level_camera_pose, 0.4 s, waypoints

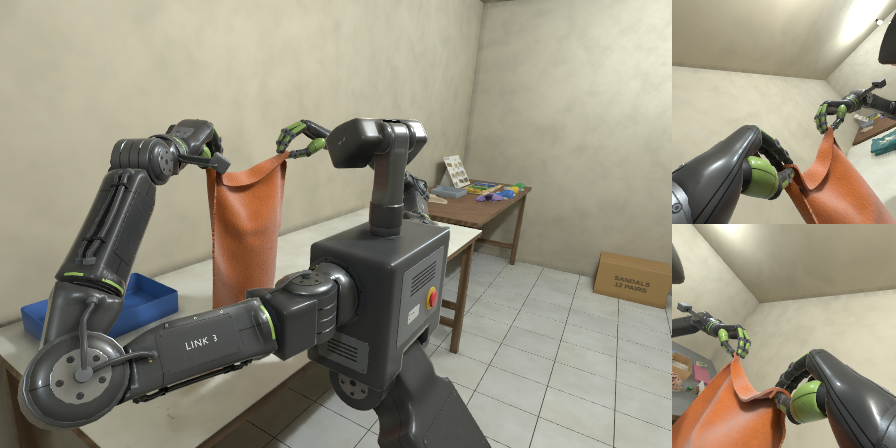R -114 104 980, -74 55 -38, -49 -83 -25, 0, tips 15 43 122, 21 59 125, 4 58 126, -13 52 122, -28 54 109. L -232 106 801, 8 56 83, -6 83 -55, 0, tips 17 -43 122, 21 -57 125, 4 -56 124, -13 -52 122, -28 -54 110. Base. Camera 1438, 1 27 96, 100 -5 0
R472526495426555462451417475000t500500500i500500500m500500500r500500500l500500500 L442527450508556583494583445000t500500500i500500500m500500500r500500500l500500500 B500500500

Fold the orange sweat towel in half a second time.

Rt502508497i500493498m500495497 Lt500493498i499507498m500502499
